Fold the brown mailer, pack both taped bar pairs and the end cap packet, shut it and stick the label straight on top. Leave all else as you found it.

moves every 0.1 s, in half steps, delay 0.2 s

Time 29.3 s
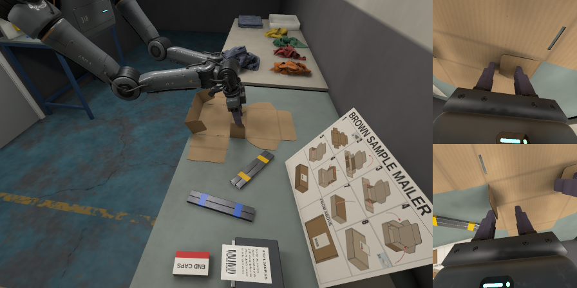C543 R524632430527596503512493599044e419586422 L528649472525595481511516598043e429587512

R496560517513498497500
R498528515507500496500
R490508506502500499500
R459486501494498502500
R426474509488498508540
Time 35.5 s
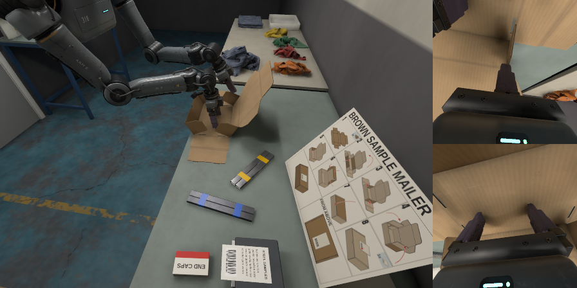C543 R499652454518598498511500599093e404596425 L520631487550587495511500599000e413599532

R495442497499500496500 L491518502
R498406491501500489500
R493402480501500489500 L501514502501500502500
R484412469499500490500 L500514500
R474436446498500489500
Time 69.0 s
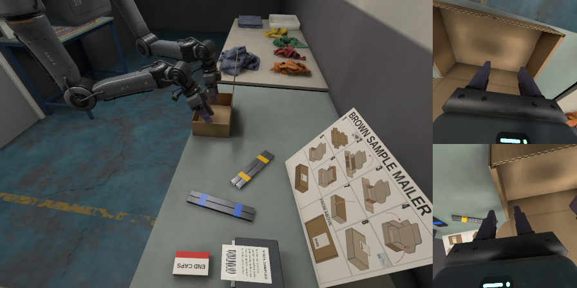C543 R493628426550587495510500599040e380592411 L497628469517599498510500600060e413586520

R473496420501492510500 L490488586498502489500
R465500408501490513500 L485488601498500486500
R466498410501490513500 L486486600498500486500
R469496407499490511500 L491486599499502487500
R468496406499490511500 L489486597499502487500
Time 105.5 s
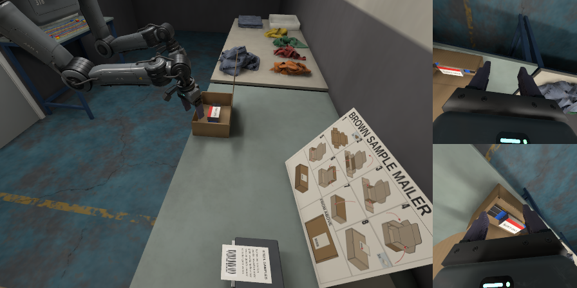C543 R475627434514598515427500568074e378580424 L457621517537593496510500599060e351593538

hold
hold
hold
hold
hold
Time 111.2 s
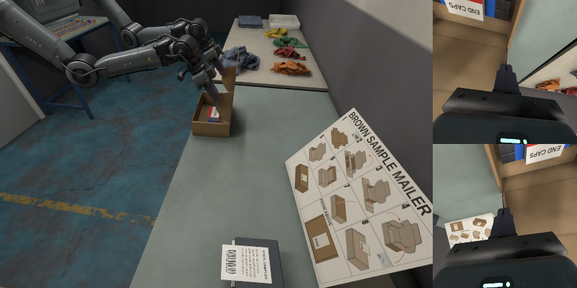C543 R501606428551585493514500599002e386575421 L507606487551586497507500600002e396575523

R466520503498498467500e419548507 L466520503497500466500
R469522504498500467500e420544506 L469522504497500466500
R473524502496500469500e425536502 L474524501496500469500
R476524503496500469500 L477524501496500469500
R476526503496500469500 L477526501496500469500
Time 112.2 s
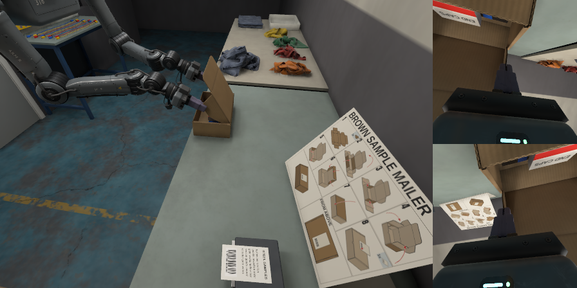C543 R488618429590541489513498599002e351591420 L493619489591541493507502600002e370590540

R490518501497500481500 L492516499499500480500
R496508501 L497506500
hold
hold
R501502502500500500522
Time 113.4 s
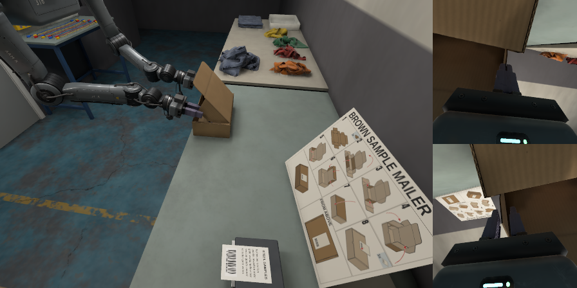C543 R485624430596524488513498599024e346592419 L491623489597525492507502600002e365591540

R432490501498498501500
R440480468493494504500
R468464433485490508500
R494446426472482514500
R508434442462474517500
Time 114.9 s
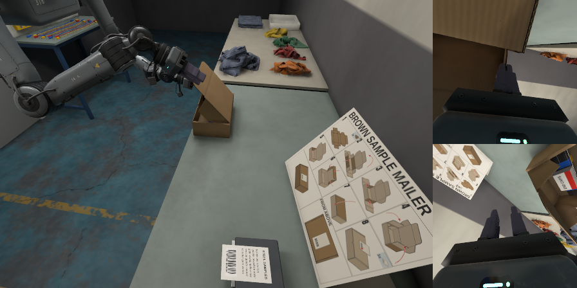C543 R488580419581559503452562562035e364583387 L491623489597525492507502600002e365591540

R512506596456472523500
R512506596459472523500
R511508597468476518500
R508514597476484513500
R505522594487492506500
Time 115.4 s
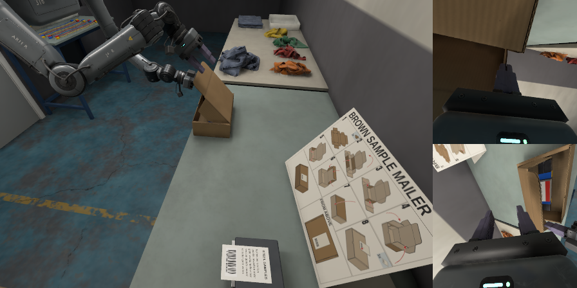C543 R492580446567574496427566518050e386573400 L491623489597525492507502600002e365591540

R501528589
R486532554
R472530519
R467530502
R472530501
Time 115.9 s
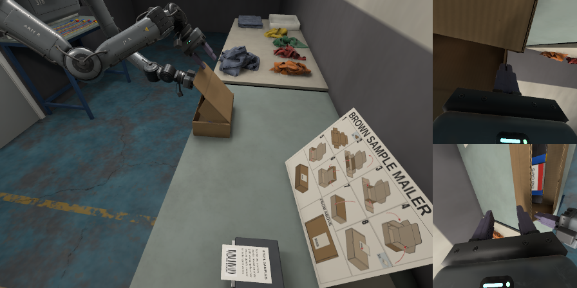C543 R491587466564576492424565508050e396566409 L491623489597525492508502600002e365591540

R477534501
R480540501
R487544501
R492546499
R502546499
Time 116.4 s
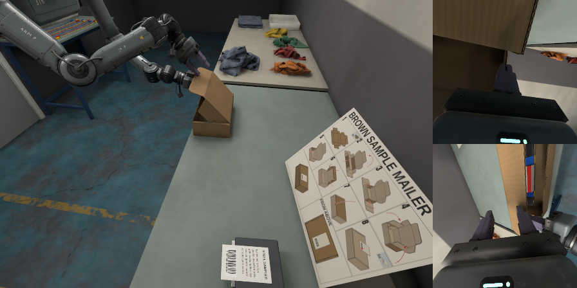C543 R484595467565576493424565509049e392569405 L491624489597523492507502600002e365591540

R506542498 L502498499500500503522
R504526499
hold
R499508498
hold
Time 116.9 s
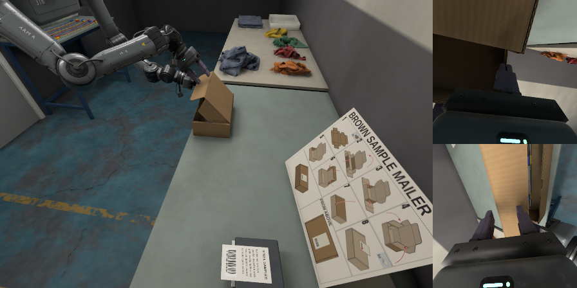C543 R485604467565576493424565509050e392569402 L491624489597524492507503600006e365591540

L500502500500500500500
L494500502
L464498505
L438498514498502504540
L459504547493504522540
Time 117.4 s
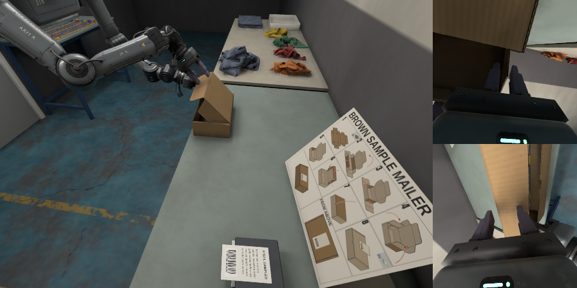C543 R485604467564577493424564509050e392569403 L490623489597524492507503600024e365591540

R502502499 L503504577487508543540
L542508575485512550540
L560518554484512551531
L570530519484510554500
L570532489485510550500
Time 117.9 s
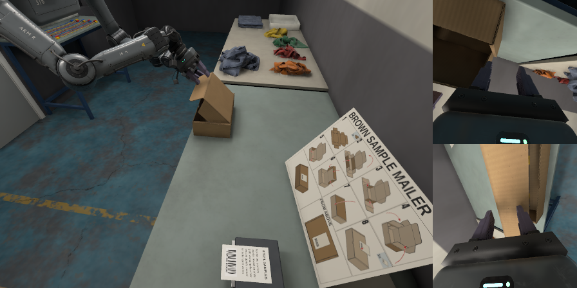C543 R484604467564577493424564509050e392569403 L488625504584552482512515598061e360590555

L546520483491506532500
L518508490
L500506497500502503500
hold
hold
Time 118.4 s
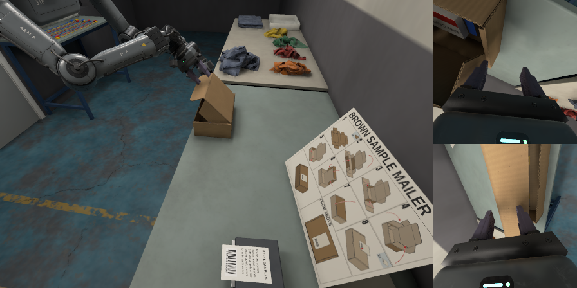C543 R485604467564577493424564509050e392569403 L500631503564572473510527596070e381585548

hold
L509508495
L515516490
L511518491
L500518497
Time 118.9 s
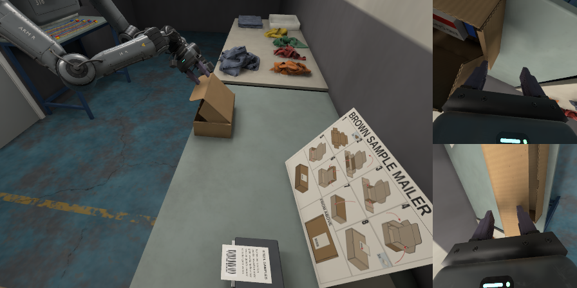C543 R484604467564577493424564509050e392569403 L501632503564572472511527596070e382585547

L494518500
R503506497 L494518500
R507524499 L494518500
R511544501 L494518500
R516540500500500500500
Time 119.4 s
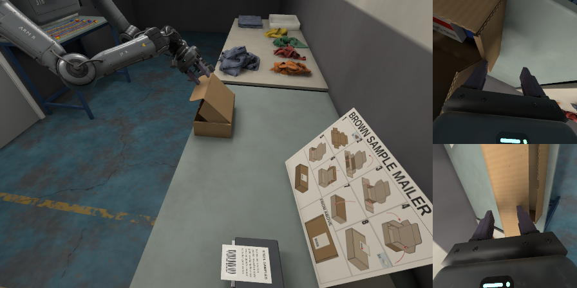C543 R485605467564577493424564509050e392569403 L502634501565571471511529595071e382584546

R520528499
R518526500
R510530499
R501532502
R496534501
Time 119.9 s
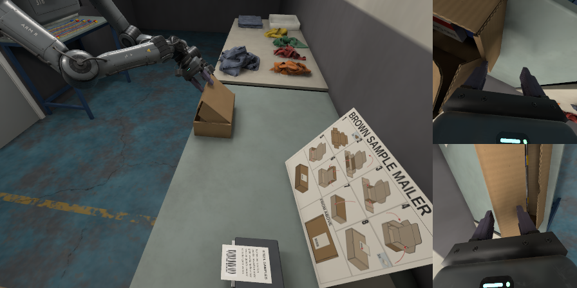C543 R489614467563577493424564508050e394567404 L502635501565570471511529595071e382584546

R493536498
R493536498
R493532498
R490524498
R477520498
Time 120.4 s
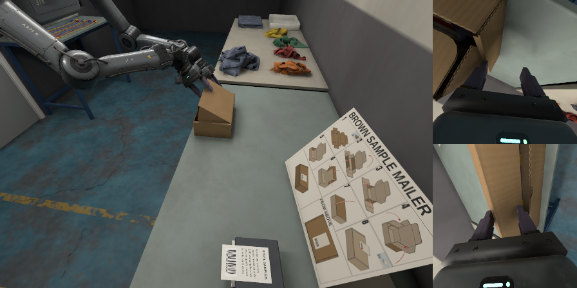C543 R487623467564577493424564508051e394567404 L502635501565570471511529595071e382584546

R466520501
R467530502
R474540501
R484542500
R492542499
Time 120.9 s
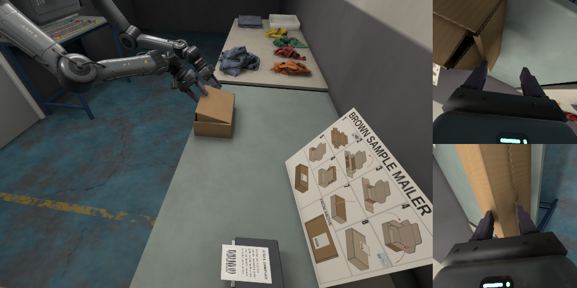C543 R481629467564576493424565509050e391569402 L502635501565570471511529595071e382584546

R496536501
R497528500
R497518500
R494508500 L494514500
R492488499 L497496503
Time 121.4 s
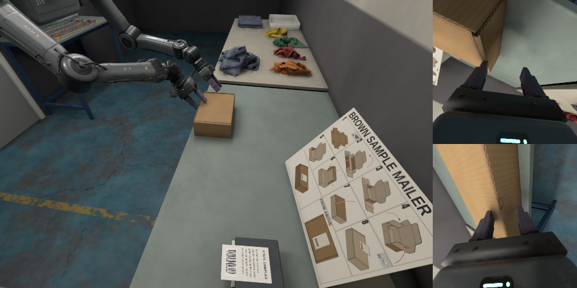C543 R480638468564576493424565509050e391570403 L502635501565570471511529595071e382584546

R489464499 L498472507
R483440493 L492442512
R481430487 L488428516
R484452488 L488450513
R493480495 L494480505
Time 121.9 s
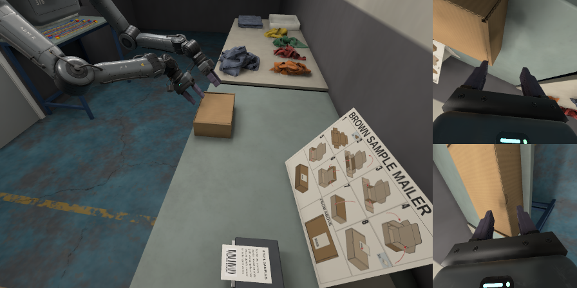C543 R477629467564577493424564508050e390571400 L501626503564571472511528595070e382585547

R498494501 L498496501500502500500
R501498502
hold
hold
hold
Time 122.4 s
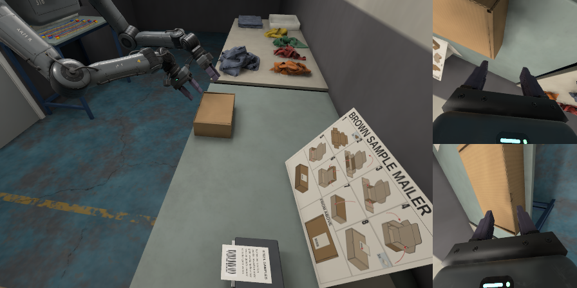C543 R475624466564577493424564508050e388571397 L499621505564572472511527595070e380585548

hold
R510498462504490483480 L503498495507512502488
R516494425508480467500 L506494489514526507500
R519492401511478461500 L511492482515530508500
R519492406512476463500 L510492484515530508500
R516494412511476461500 L505494490518530508500
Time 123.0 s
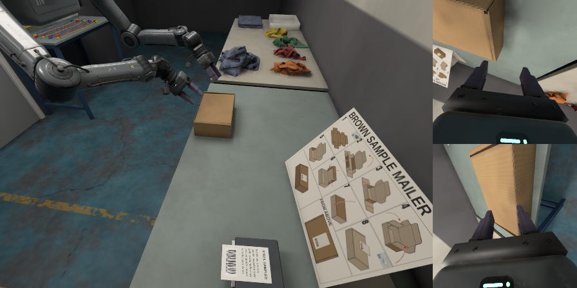C543 R477624458573568500432573505050e389566384 L500621504560574470520523595070e384583548

R514492419510478462500 L505492490518532508500
R509494447506488476500 L508492488515532508500
L509492489515530508500
L508492491516530510500
L506492489516530510500
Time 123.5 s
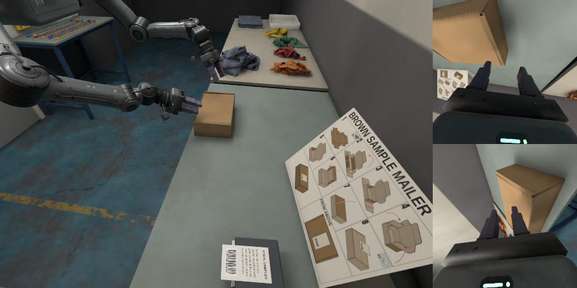C543 R481621436589541520457590502030e382557364 L502619500544583467546511588058e398574546

L508492485517530507500
L507492486517530507500
L506492489515530508500
L508492491515528508500
L505496493510518505500
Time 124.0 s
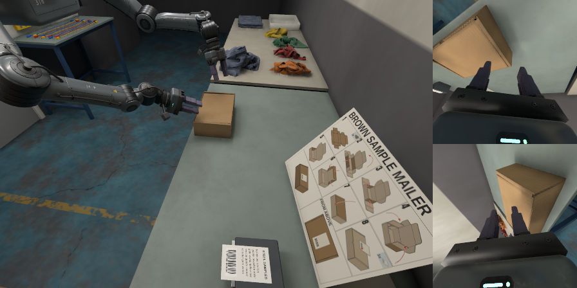C543 R481622436589541520458591502030e382557364 L505616496527592470571502570058e412561541

hold
hold
hold
B500499500
B501496500
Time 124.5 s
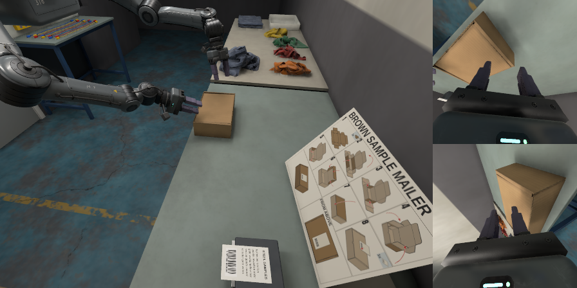C543 R481622436589541521458591502030e382557364 L505616495521594473579500562058e418553538

B502490500
B503482500
B505475500
B506468500
R500500497500498500500 B507461500
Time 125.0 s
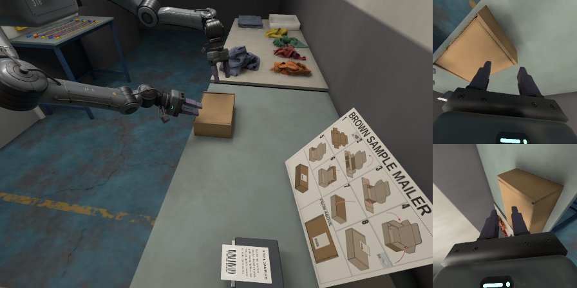C543 R482622431589541521458591503030e383557360 L506615490521594473579500562058e418553533

B508456500
B509451500
B511446501
B511441501
B512438500
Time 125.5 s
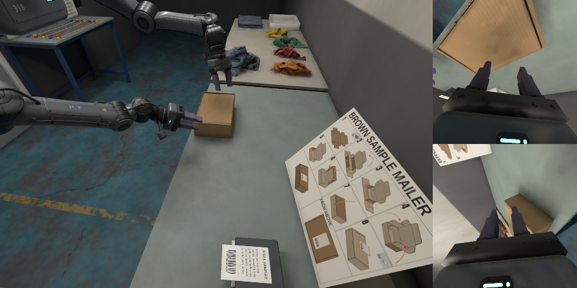C543 R484622406589541521458591502030e384557337 L508616465521594473579500562058e420553511

B512435500
B512433500
B513432500
B513432500
B513432500
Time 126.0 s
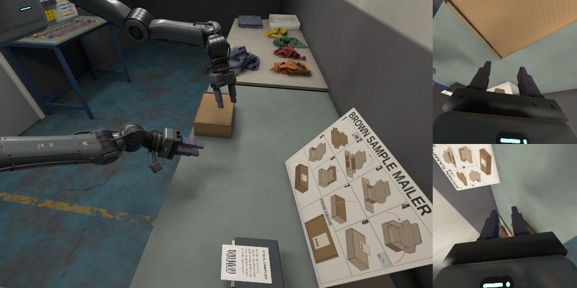C543 R487622370589541521458591502030e388557301 L511616429521594473578500562058e423553475

B513432500
R500500500 B512434500
B512437500
B511440501
B511445501
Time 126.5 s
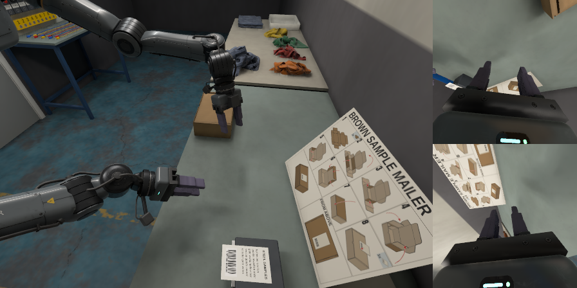C543 R490622331589541521458591502030e391557263 L514616391521594473578500562058e427553437

B510450500
B508455500
B507460500
L498500501 B506466500
B505473500
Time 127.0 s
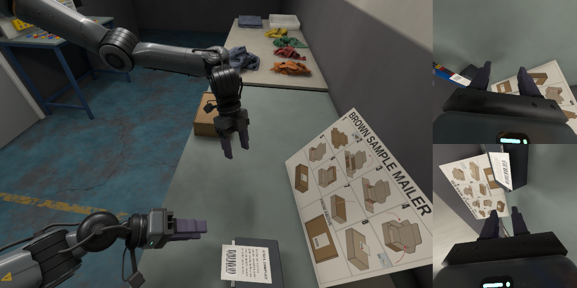C543 R493621303589541522458591502030e394557233 L517615362521594473578500562058e429553407

B504480500
B503487500
B501494500
hold
hold
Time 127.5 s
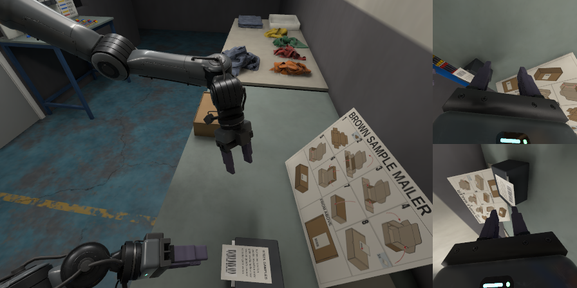C543 R494622290589541522458591502030e395557219 L518615349521594473578500562058e430553393

hold
hold
hold
hold
R518516503 L476500481
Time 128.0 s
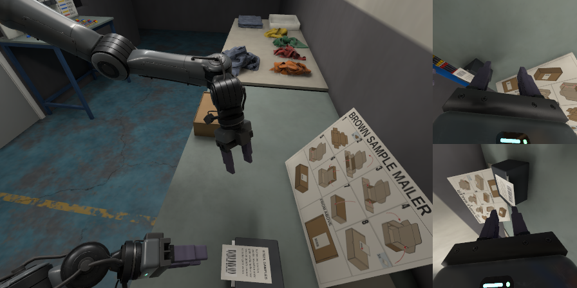C543 R494622291589541521458591502030e395557218 L518615350521594473578500562058e430553392

R536532505 L451500463500498500500
R539538505 L441502456
R538536504500502500500 L446502460500498500500
R541526501 L468502475
R538516501 L491500492
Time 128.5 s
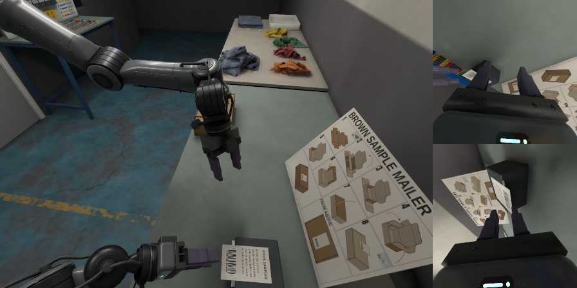C543 R501628292589541521458591502030e398560224 L507615342522594473578500563058e425561391

R524508500
hold
hold
R499500498500500500470
hold
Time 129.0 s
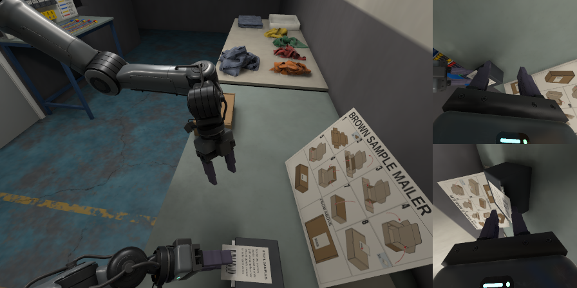C543 R507632292589541521458591502030e401562231 L505616340521594473577500563058e422564390

hold
hold
hold
hold
R497496500
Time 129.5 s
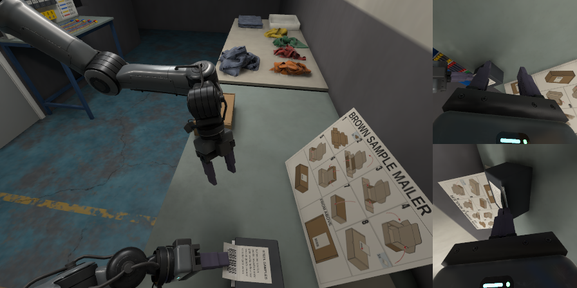C543 R508631292589540521458591502000e401562231 L505615340521594473577500563058e423564390

R486470502
R471440507e495470454
R458432516501502502500
R458436528
R459450547500504500500
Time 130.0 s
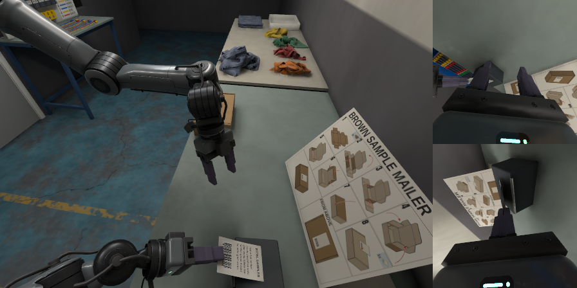C543 R503623293589541521458591502000e400559226 L505616340521594473577500563058e423564390

R456466559
R453478565500504500500
R458484561
R475492538500502500500
R494496511
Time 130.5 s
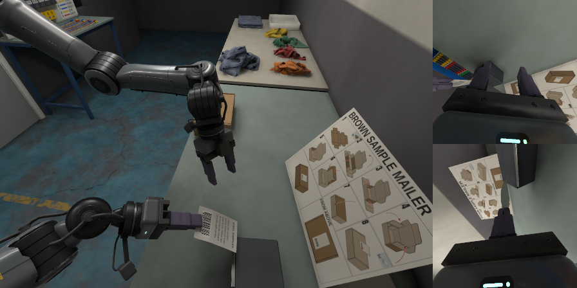C543 R491612307589541518458590504000e399558224 L505616340521594473577500563058e423564390

hold
hold
hold
hold
R500500500
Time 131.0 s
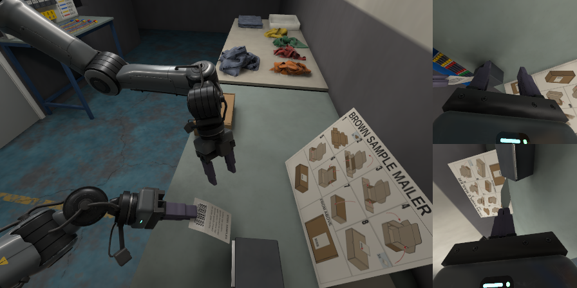C543 R489611310590541517458590504000e400560227 L505615340521594473577500563058e423564390

L498500501
hold
hold
hold
B500502500
B499507500
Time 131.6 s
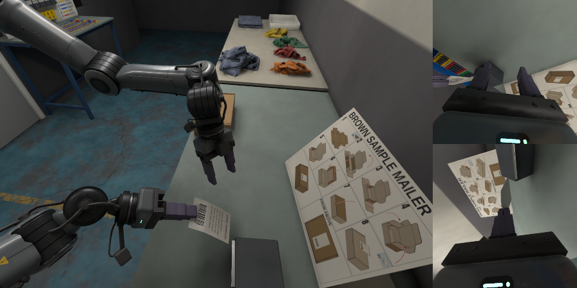C543 R489611310590541517458590504000e400560227 L505615340522594473577500563058e422564390

B499514500
B498522500
B497529499
B497536499
B497542499
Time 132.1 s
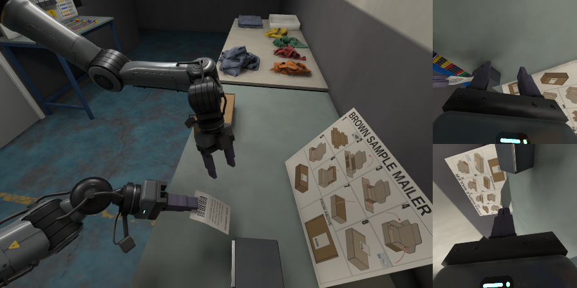C543 R489611317590541517458591504000e400560233 L505615347521594473577500563058e422564396

B496547500
B495552500
B495557499
B495561499
L501500502 B494565499
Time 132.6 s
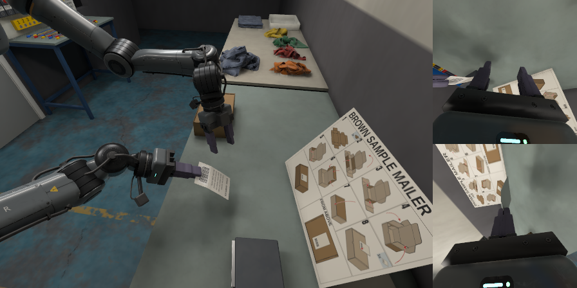C543 R489611343590541517458590504000e400560257 L505616373521594473578500563058e423564420

B494567499
B494568499
B494569499
B494570499
B494569499
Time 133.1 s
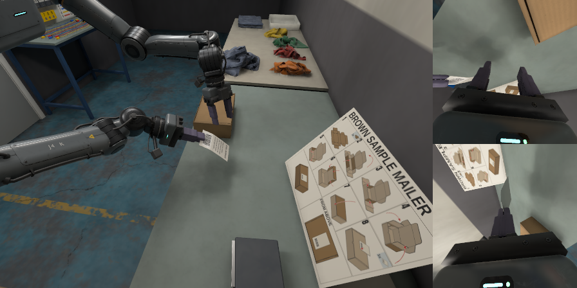C543 R490611380590541517458590505000e400560293 L506616410521594473578500563058e424564456

B494567499
B495565499
B495563499
B495559499
B495555499
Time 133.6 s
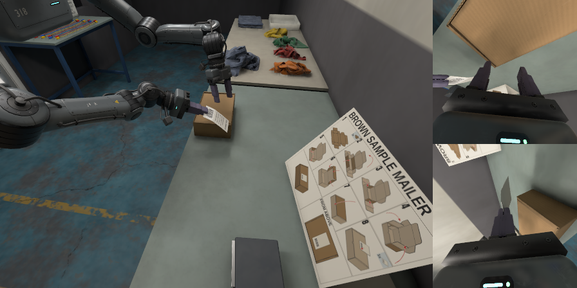C543 R490611417590541516458590505000e401560331 L507616447521594473578500562058e425564494

B495549499
B496543499
B497538499
B498532500
B498525500
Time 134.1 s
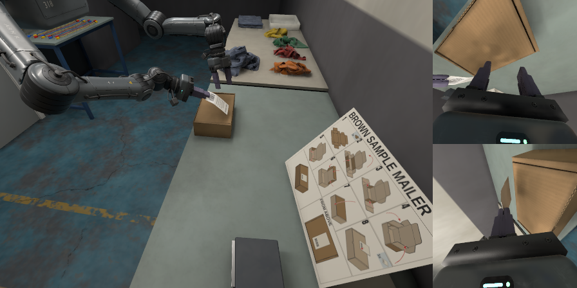C543 R491611445590541516458590505000e401560360 L507616475521594473578500562058e426564523

B498517500
B499510499
hold
hold
hold
